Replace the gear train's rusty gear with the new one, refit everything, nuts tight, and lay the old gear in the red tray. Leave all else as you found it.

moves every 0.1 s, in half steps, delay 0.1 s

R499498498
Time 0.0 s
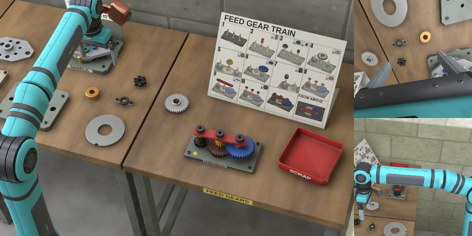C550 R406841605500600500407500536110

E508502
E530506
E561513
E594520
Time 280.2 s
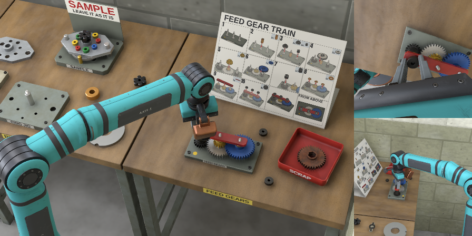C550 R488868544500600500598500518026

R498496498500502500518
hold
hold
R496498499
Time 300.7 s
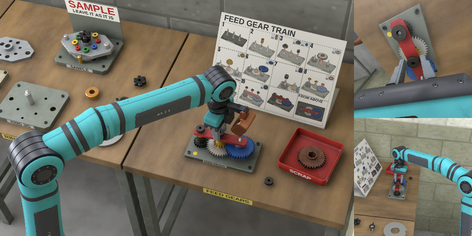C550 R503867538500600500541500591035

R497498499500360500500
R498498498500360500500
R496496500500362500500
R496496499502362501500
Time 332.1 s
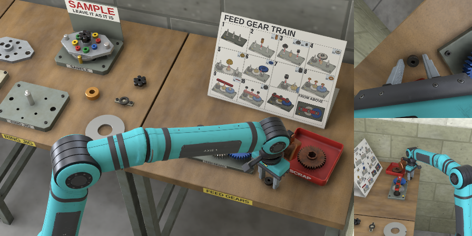C550 R539887505500600500430500572044

hold
hold
R497498500500500500479
hold
hold
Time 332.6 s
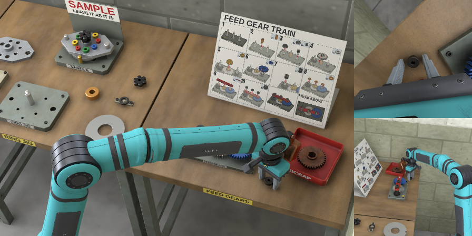C550 R539887505500600500430500572034

hold
hold
R499496499500500500496
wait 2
R497486497501478499500
R496470499501452499500
R497442500500420500500
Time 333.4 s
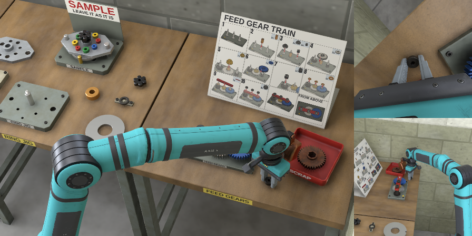C550 R540887505500600500428500570027

R497418500500398500500
R494394506500386500500
R486384512500382500500
R469392536500380500500
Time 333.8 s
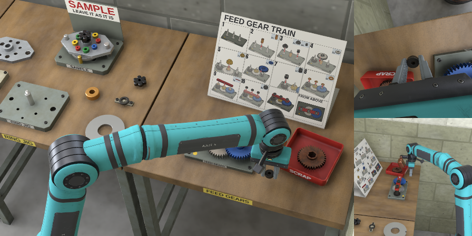C550 R539875505500600500402500522027

R452412560500380500500
R436444582500378500500
R429470592500378500500
R427488594500380500500
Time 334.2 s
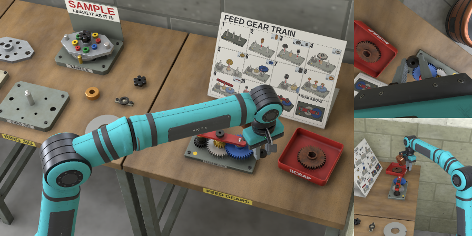C550 R533860514501600500413501451027

R432496587500380500500
R445510569498380501500
R462522547500382500500
R477530525501398502500
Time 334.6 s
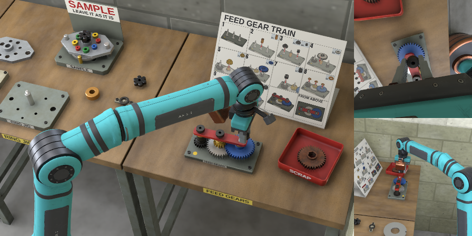C550 R521859529501600500468500405027

R489530510500418500500
R496518502500450500500
hold
hold
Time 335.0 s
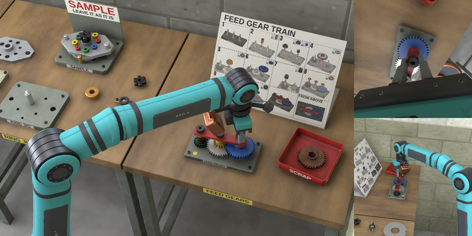C550 R519864533500600500520500402027

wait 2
R498498500
hold
R496500499
R496504499
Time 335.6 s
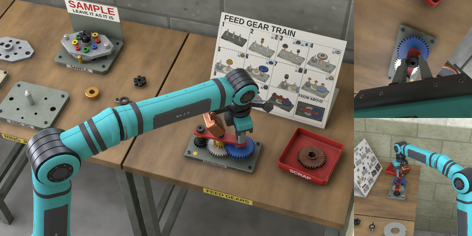C550 R519865533500600500522500403027

R496506499
R498506500
R498504500
R498496500
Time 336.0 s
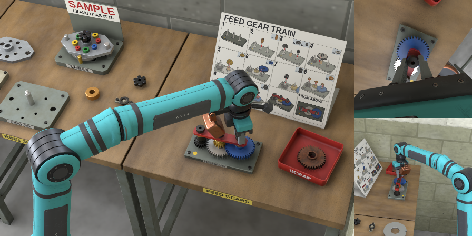C550 R519866533500600500522500403027

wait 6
R498498500500506500500
R498498500500546500500
R498498500500590500500
R498498500500624500500
R498498498500634500500
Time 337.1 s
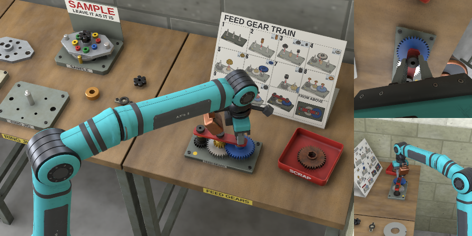C550 R519866533500600500499500400027

R498498498500638500500
R497498499500638500500
R496498498500638500500
R497498497500638500500
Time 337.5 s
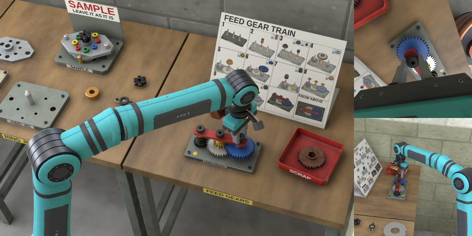C550 R519866533500600500426500432027

R497498498500638500500
R497498497500638500500
R496498498500640500500
R496498498500640500500
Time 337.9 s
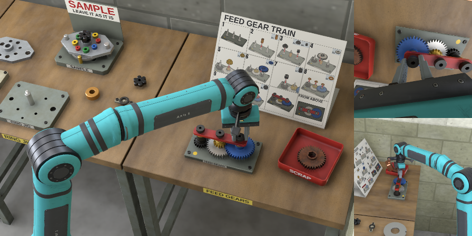C550 R519866533500600500400500509027

R495498497500638500500
R496498497500638500500
R496498498500638500500
R495498496500638500500
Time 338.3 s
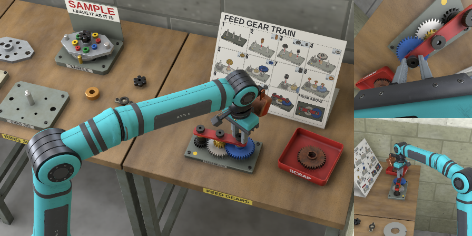C550 R519866533500600500440500580027

R495498497500638500500
R494498499500638500500
R496498498500640500500
R496498499500638502500
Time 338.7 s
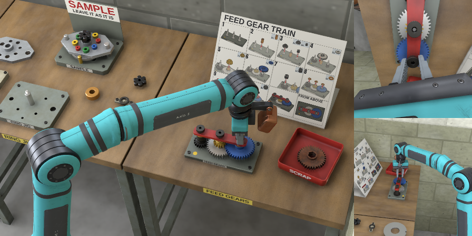C550 R519866533501600501519499598027

R496498500501638502500
R494498499500638500500
R496498499499638501500
R496498500499638502500
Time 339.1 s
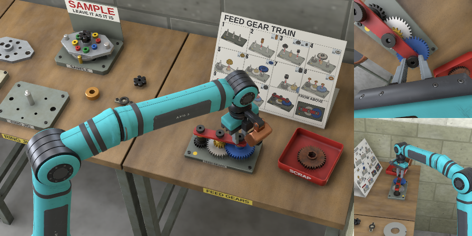C550 R519866533501600500586499551027

R496498499500638500500
R496498500500640500500
R496498500502640502500
R496498499501632502500
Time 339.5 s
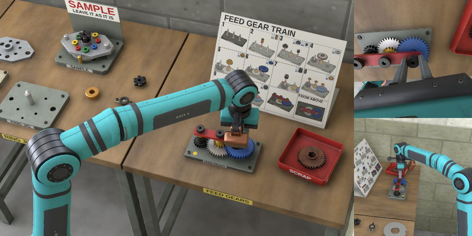C550 R519866533501600500596499471027

R497498499501592502500
hold
hold
hold
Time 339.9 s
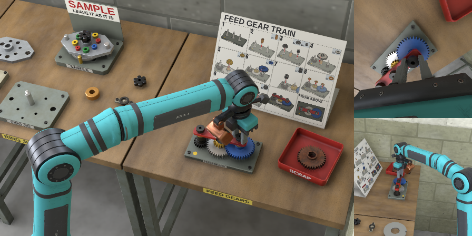C550 R519866533500600500562500421027

hold
R497498500500502500510
R497498500500494500508
R497498500500454500500
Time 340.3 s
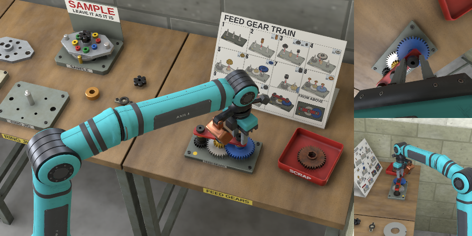C550 R519866533500600500561500421037

R498496499500408500500
R499496499501376499500
R499496498502366499500
R497496499500362500500
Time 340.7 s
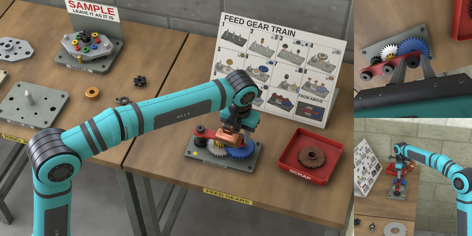C550 R519866533500600500593500463035

R498496499500362500500
R496498498500362500500
R496498497500362500500
R496496499500362500500
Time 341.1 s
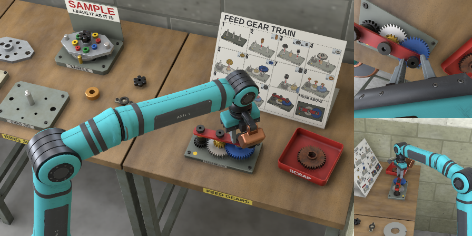C550 R519866533500600500590500543035

R498496499501362498500
R497496500501362499500
R497498499502362499500
R497498499500360500500
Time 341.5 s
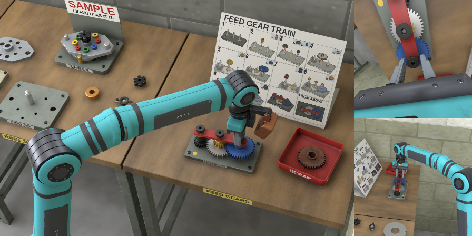C550 R519866533500600500528500596035

R498498498500360500500
R498496498500362500500
R498496500500362500500
R498496499501362498500
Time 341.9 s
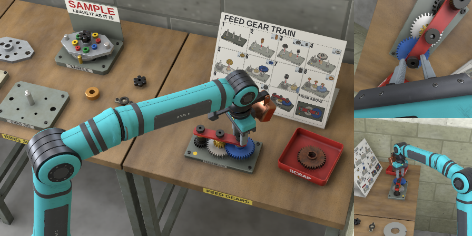C550 R519866533500600500447500585035

R498498499500362500500
R497496497500362500500
R497496499500362500500
R498496499500362500500
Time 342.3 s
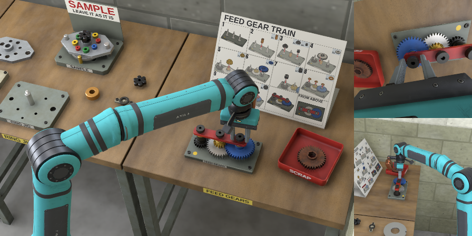C550 R519866533500600500402500518035

R498498498500362500500
R498498500500362502500
R498498499499362502500
R498496499500362500500
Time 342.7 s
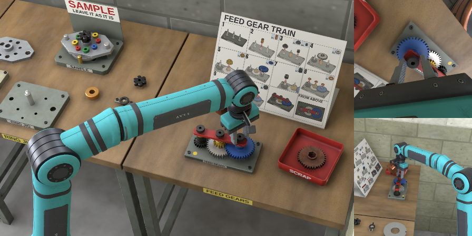C550 R519866533500600500421500439035

R496496499500360500500
R496496498500360500500
R497498499500368500500
R498498500500408500500
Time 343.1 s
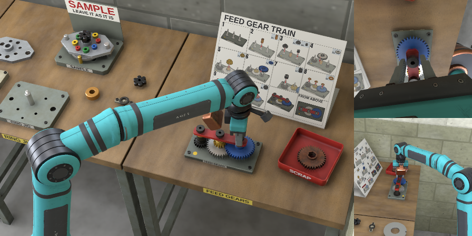C550 R519866533500600500493500400035

hold
hold
R498496498500498500489
hold
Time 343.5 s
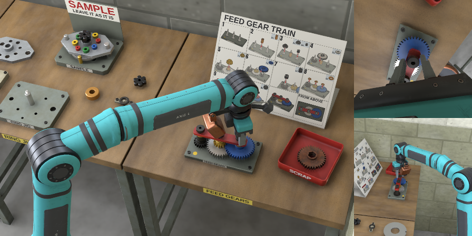C550 R519866533500600500523500403035

hold
hold
R498496500500508500495
R498496500500546500500
R498496500500590500500
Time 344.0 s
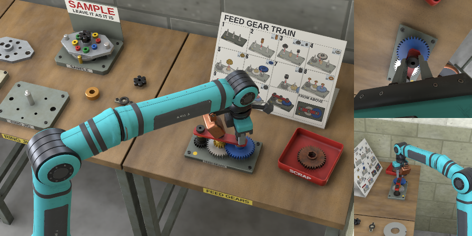C550 R519866533500600500520500402027

R498498500500624500500
R498498498500636500500
R498498498500638500500
R497498499500638500500
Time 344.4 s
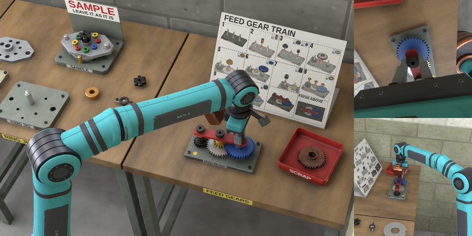C550 R519866533500600500451500413027

R497498500500638500500
R499498499500638500500
R497498498500638500500
R496498499500638500500
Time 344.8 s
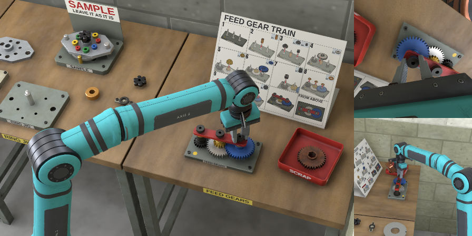C550 R519866533500600500402500478027

R498498498500638500500
R498498498500638500500
R497498499500640500500
R497498499499640498500
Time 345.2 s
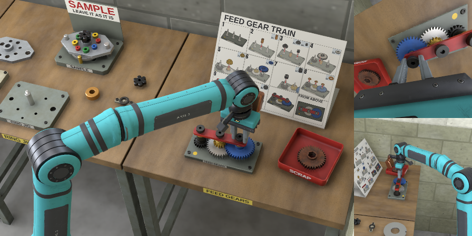C550 R519866533500600501418499558027

R496498498499638498500
R497498498500638500500
R496498498500638500500
R496498499500638500500
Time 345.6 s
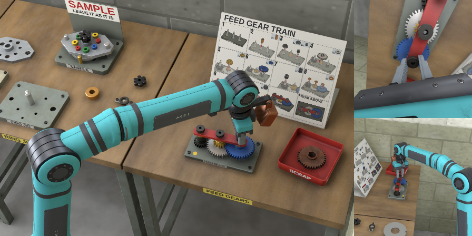C550 R519866533500600501488499599027

R496498498498638500500
R498498498500638502500
R497498499501640502500
R497498500500640500500
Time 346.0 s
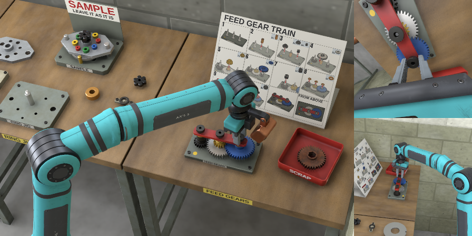C550 R519867533500600501566499575027

R499498499499638501500
R497498498500638500500
R496498499500638500500
R496498498500638500500
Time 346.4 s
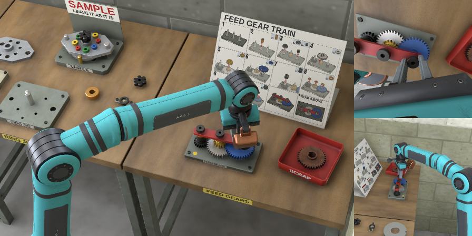C550 R519867533501600500600499501027

R498498498500638502500
R497498499501632502500
R497498499500592500500
R496496498500548500500
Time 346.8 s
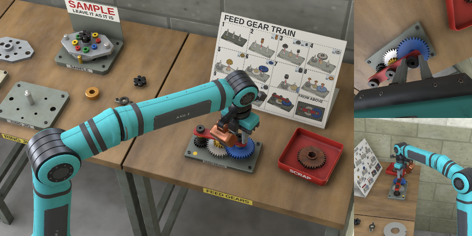C550 R519867533500600500570500429027

hold
hold
hold
R497496498500500500510
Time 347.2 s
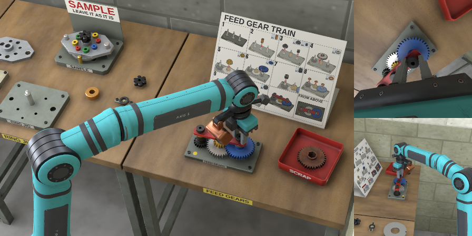C550 R519867533501600500560500420027

R497496498500500500508
hold
hold
R497498500500492500500
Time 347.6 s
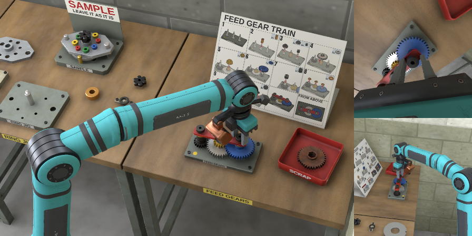C550 R519866533500600500560500420035

R497498500500452500500
R497496500500408500500
R499496499500376500500
R499496498500366500500
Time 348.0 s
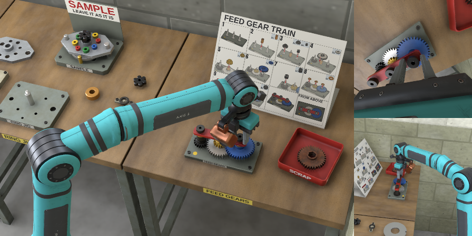C550 R519867533500600500583500445035

R497498499500362500500
R498498499500362500500
R498496498500362500500
R498496498500362498500
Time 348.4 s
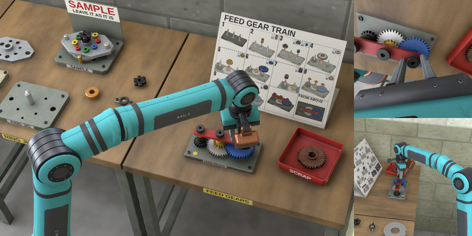C550 R519867533500600500597500524035

R498496499501362498500
R496498500501360498500
R497498500500360500500
R497498499500362500500
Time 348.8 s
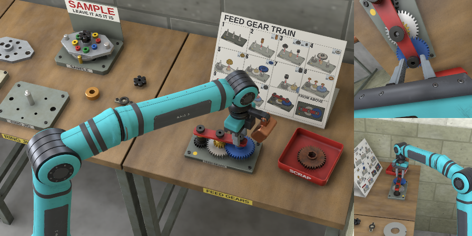C550 R519867533500600500547500588035

R497496499500362500500
R498496498500362500500
R498496498500362500500
R498496500500362500500
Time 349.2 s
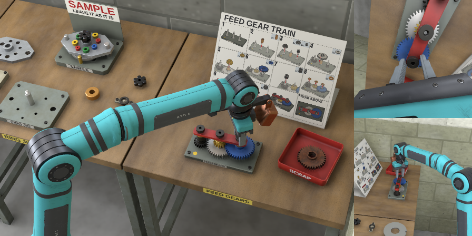C550 R519867533500600500466500594035

R498496499500362500500
R497496498502362501500
R497498497501362502500
R497498499502362499500
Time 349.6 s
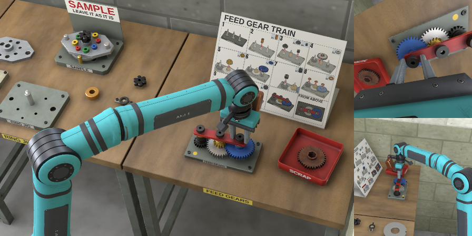C550 R519866533500600500407500538035

R498498501502362499500
R498496500500362500500
R498496498500360500500
R498498499500360500500
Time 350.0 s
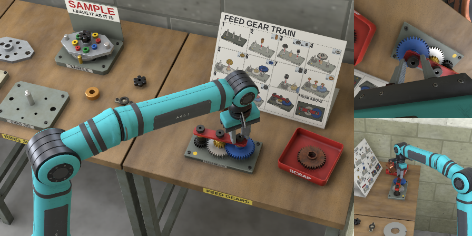C550 R519867533500600500410500457035

R497496498500362500500
R496498499500362500500
R497496499500362500500
R497498499500370500500
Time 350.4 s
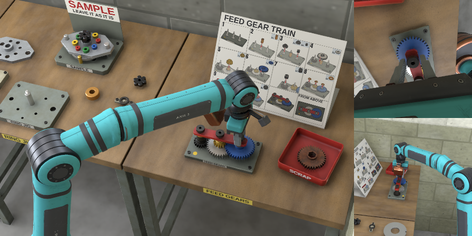C550 R519867533500600500472500404035

R498496498498408500500
R498498498498452500500
hold
R498498500500498500489
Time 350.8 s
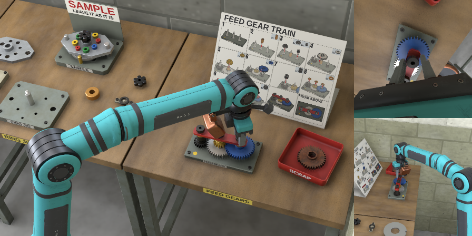C550 R519867533500600500523500403035

hold
hold
hold
R498496500500508498500
R498496500500546498495
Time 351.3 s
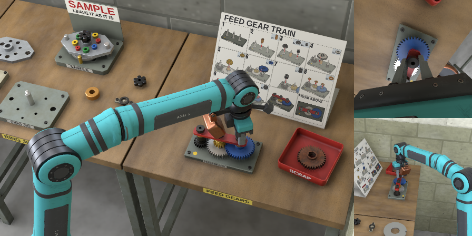C550 R519867533500600500523500403027

R498496500500590500500
R498496500500624500500
R498496498500636500500
R498496498502638498500
